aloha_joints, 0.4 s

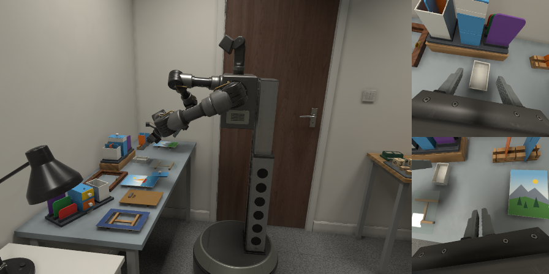R joints 98 -13 139 131 73 -50 -46, 470 -278 885, 55 15 -82, 26 -97 0, 8. L joints 63 -1 -81 76 -56 -66 -48, 619 -61 864, 68 -7 -73, -10 -99 0, 74. Torso joints 765. Base. Camera 91 1504 1397, 8 -96 -28, -100 -9 3
[1.092, -0.019, -1.421, 1.326, -0.978, -1.152, -0.844, 0.67, 1.715, -0.233, 2.428, 2.280, 1.266, -0.868, -0.801, 0.07, 0.765, 0.000, 0.000, 0.000]

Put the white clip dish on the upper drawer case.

[1.090, -0.061, -1.594, 1.188, -0.735, -1.053, -0.927, 0.67, 1.715, -0.230, 2.429, 2.281, 1.269, -0.868, -0.806, 0.08, 0.765, 0.000, 0.000, 0.000]
